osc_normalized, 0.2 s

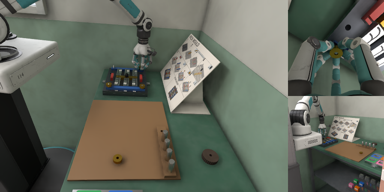R 531 457 57, 0 0 -100, -99 12 0, 24, tips 0 -21 145, 20 -7 145, 13 16 146, -11 16 145, -19 -5 146. Base. Camera 601 -517 502, -3 83 -56, 99 9 8

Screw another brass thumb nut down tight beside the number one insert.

[0.001, 0.002, 0.000, -0.001, 0.001, -0.614, 0.89, 0.000, 0.031, -0.016, -0.041, 0.015, -0.028, -0.031, -0.036, -0.034, 0.026, -0.033, -0.029, 0.044, 0.011, -0.031, 0.000, 0.000, 0.000]
